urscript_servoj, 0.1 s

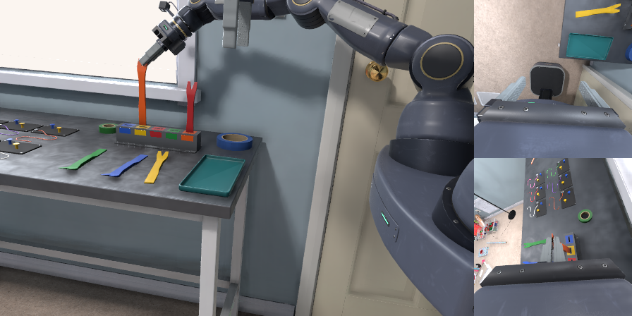R joints 23 60 5 25 13 56 -25, 773 -418 242, 67 27 -69, 0 -93 -37, 3. L joints -42 38 -3 74 -14 82 43, 443 -47 328, 0 0 -100, 0 -100 0, 110. Torso joints 506. Camera 325 588 344, 15 -93 -33, -98 -18 7
servoj([0.3999, 1.0537, 0.0921, 0.4418, 0.2304, 0.9754, -0.4377]) # right
rq_move(249) # right
servoj([-0.7327, 0.6568, -0.0537, 1.2831, -0.2394, 1.4323, 0.7470]) # left
rq_move(0) # left
set_torso([0.506])

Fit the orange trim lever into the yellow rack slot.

servoj([0.4082, 1.0591, 0.0955, 0.4407, 0.2334, 0.9739, -0.4470]) # right
rq_move(255) # right
